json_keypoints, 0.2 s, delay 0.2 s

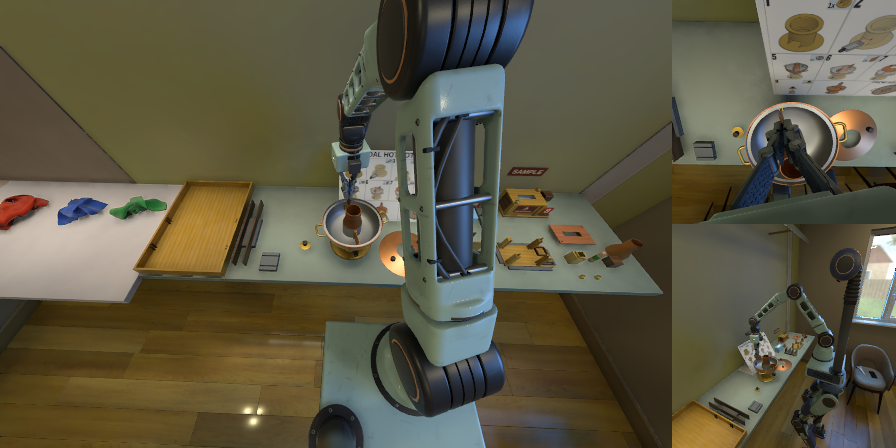R 511 124 945, 0 0 -100, 29 -96 0, 1. Base. Camera -7 139 1493, 58 3 -81, 5 -100 0
{"arm": {"points": [511.6, 124.2, 1064.6, 508.2, 134.4, 944.6, 514.4, 113.9, 944.6]}, "base": [0.0, 0.0, 0.000]}

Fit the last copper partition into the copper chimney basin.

{"arm": {"points": [506.0, 123.9, 1058.0, 502.8, 133.3, 938.0, 508.8, 114.3, 938.1]}, "base": [0.0, -0.1, 0.000]}
